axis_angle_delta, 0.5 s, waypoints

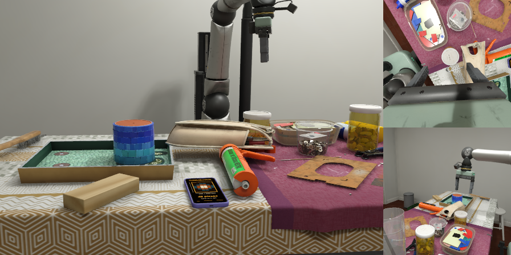R 468 83 1042, 2 7 -100, 95 -31 -1, 95. Base. Camera 1712 -269 1070, -98 10 -19, 10 100 0

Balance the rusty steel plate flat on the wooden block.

position: 8.1 3.4 -4.4; rotation: 0.96 -0.28 0.08 12.0; gripper: 8.2
base: 0.0 0.0 0.0
